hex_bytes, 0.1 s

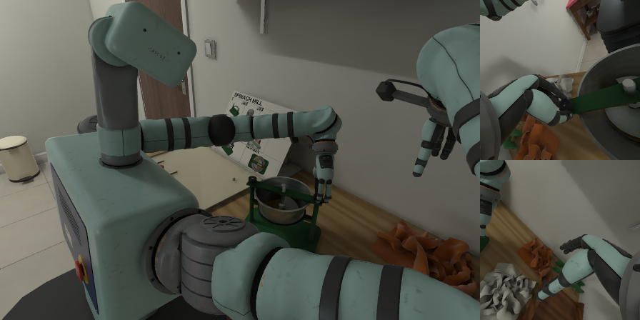R 323 233 406, 0 100 0, 75 0 66, 81, tips 13 -10 103, 18 89 104, 3 89 105. L 216 454 599, -1 100 0, -1 0 100, 18, tips 12 -22 104, 18 -54 106, 3 -51 105. Base. Camera 629, 0 50 87, 100 0 0

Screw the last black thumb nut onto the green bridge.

800800800800800800000800800800800800800800800800800800800800800800F568087D07EF7FD81C7F67F980F7F4800800800
